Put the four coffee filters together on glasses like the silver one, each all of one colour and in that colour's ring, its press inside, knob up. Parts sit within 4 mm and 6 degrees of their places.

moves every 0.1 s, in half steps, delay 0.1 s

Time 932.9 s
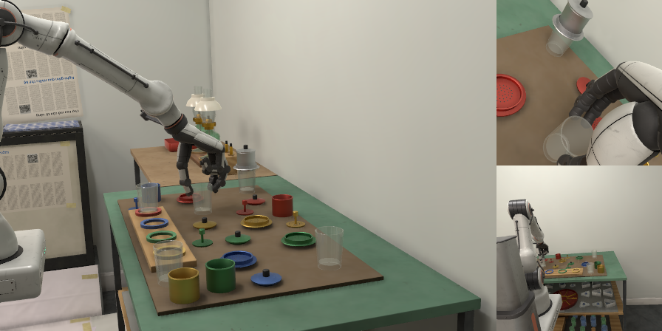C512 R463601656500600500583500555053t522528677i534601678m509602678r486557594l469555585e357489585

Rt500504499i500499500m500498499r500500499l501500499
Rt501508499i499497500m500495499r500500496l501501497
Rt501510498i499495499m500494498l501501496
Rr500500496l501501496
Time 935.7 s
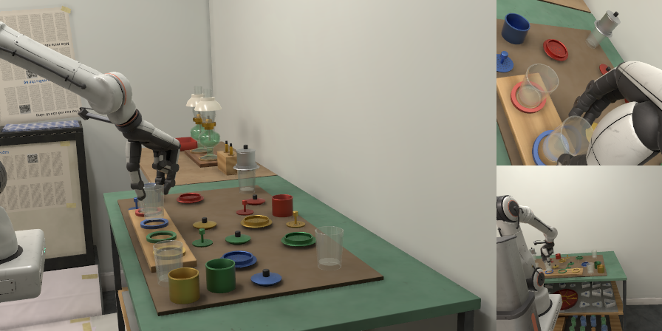C512 R435592617501600499558501581051t522529677i534601678m509601678r486560580l469560572e322488572

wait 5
R497502500
hold
hold
hold
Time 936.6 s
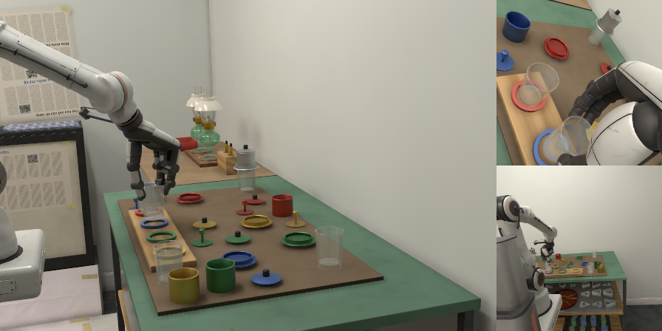C512 R435592617500600498558502581051t522529677i534601678m509601678r486560580l469560572e323488572

R497508500501500498500
R496516499
R496520499
R497520500
R497516500
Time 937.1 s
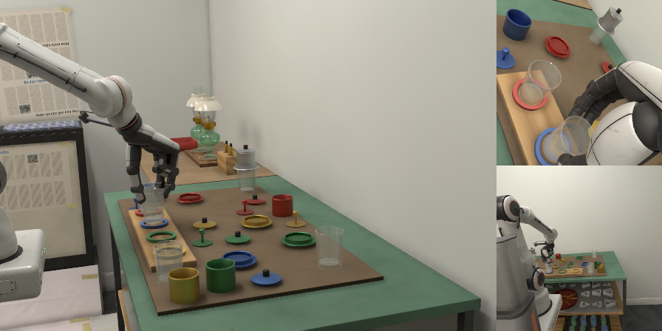C512 R435595617501600498558501581051t522529677i534601678m509601678r486560580l469560572e324488572

R497508500
R499502502501500498500
hold
R497502500
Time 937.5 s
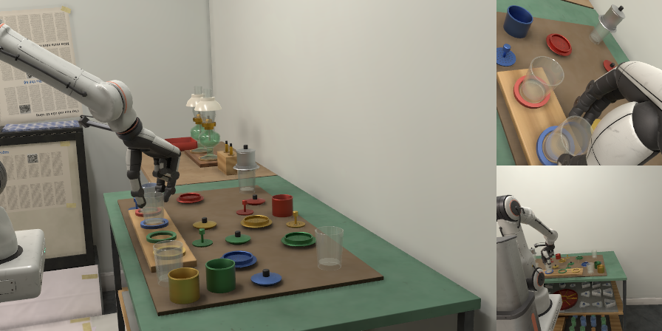C512 R435597617501600499558501581051t522529677i534601678m509601678r486560580l469560572e325488572

hold
R497502500500502500500t501508499i499497500m499495499
Rt500503500i500499500m500498500
R496502502500504500500t500499500i500501500m500501500
R496502502500504500500t500499500
